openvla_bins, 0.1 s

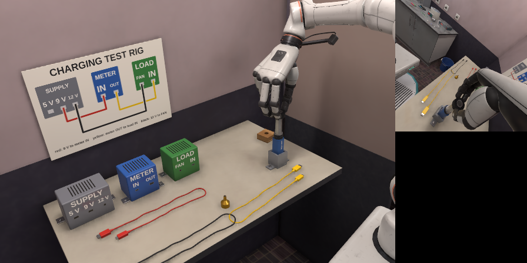R 253 -67 1089, 8 87 48, -73 39 -57, 29, tips 21 41 176, 34 91 178, 9 92 177, -14 61 80, -31 59 72. Camera 689, -8 -87 -48

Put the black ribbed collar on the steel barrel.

129 134 131 128 128 128 27 128 128 128 128 128 128 128 128 128 128 128 128 128 128 128
